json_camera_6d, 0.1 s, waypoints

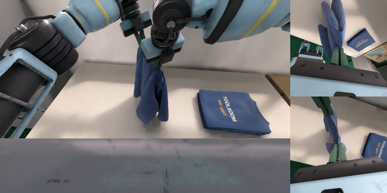R 46 -119 414, -2 26 97, 92 -38 12, 4. L -1 -199 475, 36 76 54, 89 -45 4, 4. Base. Head 0 52. Camera 1431, 0 -62 -79
{"right": {"position": [0.046, -0.119, 0.414], "rotation": [-0.392, -0.891, 0.229, 0.920, -0.375, 0.116], "gripper": 0.004}, "left": {"position": [-0.001, -0.199, 0.475], "rotation": [-0.272, -0.472, 0.839, 0.894, -0.447, 0.038], "gripper": 0.004}, "base": [0.000, 0.000, 0.000], "head": [0.000, 0.908]}

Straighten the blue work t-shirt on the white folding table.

{"right": {"position": [0.047, -0.120, 0.414], "rotation": [-0.402, -0.888, 0.223, 0.915, -0.383, 0.127], "gripper": 0.006}, "left": {"position": [-0.001, -0.199, 0.476], "rotation": [-0.281, -0.472, 0.835, 0.890, -0.453, 0.044], "gripper": 0.006}, "base": [0.006, 0.015, -0.180], "head": [-0.011, 0.910]}
